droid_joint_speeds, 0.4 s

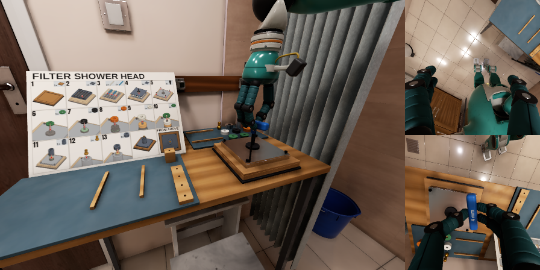R joints -38 97 47 130 97 -81 -36, 276 -413 149, 1 2 -100, 33 95 2, 10, tips 0 -14 145, 12 13 146, -12 14 146. L joints 123 76 -67 115 -54 104 -17, 342 184 388, 0 0 -100, 0 -100 0, 126, tips 0 75 145, 12 -74 147, -12 -74 147. Torso joints 465. Base. Head -52 22. Camera 165 -73 251, 58 -73 -37, -78 -62 0

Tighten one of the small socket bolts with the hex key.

[-0.03, 0.00, 0.00, 0.03, -0.02, 0.03, 2.12, 1.00, 0.000, 0.000, 0.000, 0.000, 0.000, 0.000, 0.000, 0.000, 0.000, -0.02, 0.00, -0.01, 0.00, -0.01, -0.01, -0.01, 0.00, 0.000, 0.000, 0.000, 0.000, 0.000, 0.000, 0.000, 0.000, 0.000, 0.004, 0.000, 0.000, 0.000, 0.00, 0.00]
